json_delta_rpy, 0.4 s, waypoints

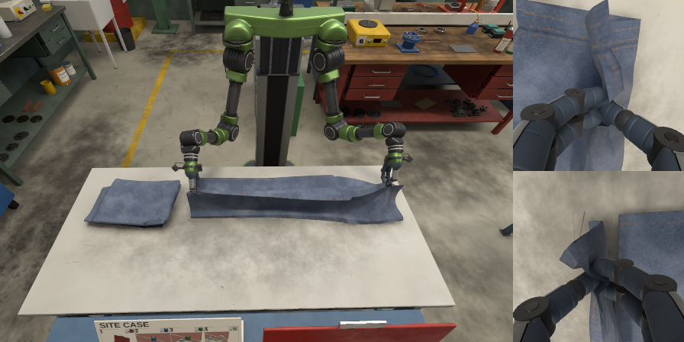R 610 -426 147, 31 0 -95, -95 -1 -31, 0, tips 0 -7 146, 12 4 147, -12 5 147. L 590 470 166, 30 0 -95, 95 0 30, 0, tips 0 9 144, 12 -3 146, -12 -3 146. Base. Camera 1320 -174 1114, -65 3 -76, 3 100 1

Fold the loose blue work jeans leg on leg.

{"right": {"position": {"x": 2.0, "y": -1.0, "z": -0.9}, "rotation": {"roll": -0.1, "pitch": 0.2, "yaw": -0.1}, "thumb": {"thumb_x": 0.0, "thumb_y": 29.6, "thumb_z": -19.0}, "index": {"index_x": 0.0, "index_y": -22.9, "index_z": -12.7}, "middle": {"middle_x": 0.0, "middle_y": -23.7, "middle_z": -13.0}}, "left": {"position": {"x": 1.6, "y": 1.2, "z": 0.4}, "rotation": {"roll": 0.2, "pitch": 0.0, "yaw": 0.1}, "thumb": {"thumb_x": 0.0, "thumb_y": -24.8, "thumb_z": -14.6}, "index": {"index_x": 0.0, "index_y": 20.5, "index_z": -12.0}, "middle": {"middle_x": 0.0, "middle_y": 20.3, "middle_z": -11.3}}, "base": {"forward": 1.5, "left": 0.0, "turn_left": 0.0}}
